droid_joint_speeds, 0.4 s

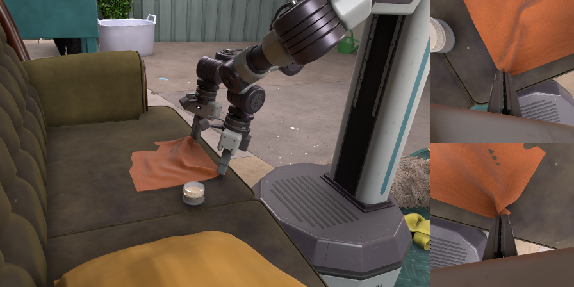R joints -3 6 -2 97 -32 -80 -2, 416 -193 425, 20 1 -98, 59 -80 12, 2. L joints 61 9 -116 85 -49 -36 123, 417 22 423, 20 -5 -98, -60 -80 -8, 2. Torso joints 515. Camera 781 780 926, -37 -82 -44, -92 38 7

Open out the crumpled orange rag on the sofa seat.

[0.00, -0.01, 0.02, 0.02, -0.01, -0.02, -0.01, 0.92, 0.01, 0.01, 0.01, 0.02, -0.02, -0.01, 0.02, 0.92, 0.000]
